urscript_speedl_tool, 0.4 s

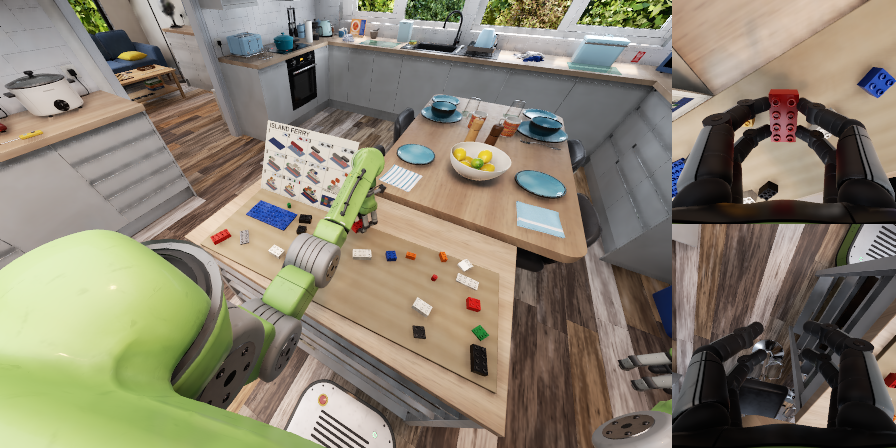R 666 576 71, 0 100 0, -100 0 10, 43, tips 18 -30 147, 18 29 147, -18 29 147, -18 -30 147. L 88 600 534, 1 100 1, 55 0 -84, 25, tips 18 20 146, 18 -21 146, -18 -21 146, -18 20 146. Base. Camera 684, 0 75 66, 100 0 0

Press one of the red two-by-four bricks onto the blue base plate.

speedl(in_tool([0.000, 0.000, 0.000, 0.00, 0.00, 0.00]), a=5) # right
rq_move(167) # right
set_thumb([0.000, 0.000, 0.000]) # right
set_index([0.000, 0.000, 0.000]) # right
set_middle([0.000, 0.000, 0.000]) # right
set_ring([0.000, 0.000, 0.000]) # right
speedl(in_tool([-0.157, -0.169, -0.009, 0.00, -0.01, 0.74]), a=5) # left
rq_move(234) # left
set_thumb([0.000, 0.000, 0.000]) # left
set_index([0.000, 0.000, 0.000]) # left
set_middle([0.000, 0.000, 0.000]) # left
set_ring([0.000, 0.000, 0.000]) # left
set_base([0.000, 0.000, 0.000])
